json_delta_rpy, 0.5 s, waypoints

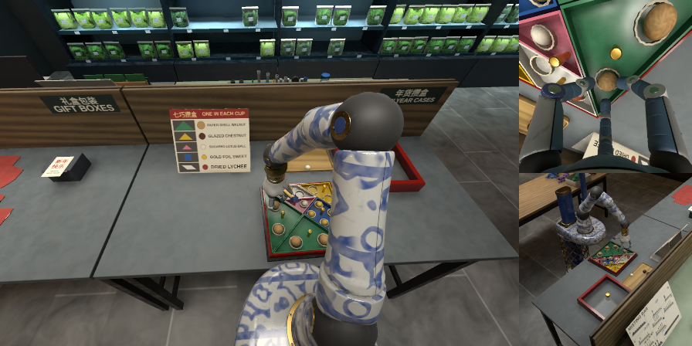R 472 63 61, 5 -6 -100, -12 99 -6, 36, tips 0 -26 146, 22 13 147, -22 13 146. Base. Camera 18 147 751, 65 -3 -76, -5 -100 0

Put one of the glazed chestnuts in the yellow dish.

{"arm": {"position": {"x": 91.9, "y": -28.1, "z": 31.5}, "rotation": {"roll": 2.8, "pitch": 0.4, "yaw": -27.0}, "grip": 0.26, "thumb": {"thumb_x": 0.0, "thumb_y": 0.2, "thumb_z": -0.2}, "index": {"index_x": 0.8, "index_y": -0.1, "index_z": 0.0}, "middle": {"middle_x": -0.1, "middle_y": -0.5, "middle_z": -0.7}}, "base": {"forward": 0.0, "left": 0.1, "turn_left": 0.0}}
